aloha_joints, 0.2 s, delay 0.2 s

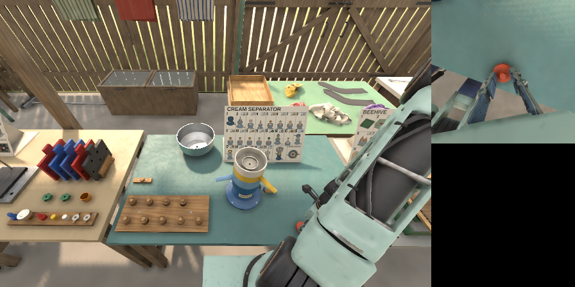R joints 45 41 -1 137 19 2 -103, 246 -224 24, 0 0 -100, 62 -79 0, 36. Torso joints 422. Base. Camera 0 135 766, 69 0 -73, 0 -100 0
[0.786, 0.719, -0.019, 2.385, 0.333, 0.036, -1.800, 0.26, 0.422, 0.000, 0.000, 0.000]

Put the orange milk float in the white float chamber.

[0.786, 0.719, -0.019, 2.385, 0.332, 0.036, -1.800, 0.00, 0.422, 0.000, 0.000, 0.000]
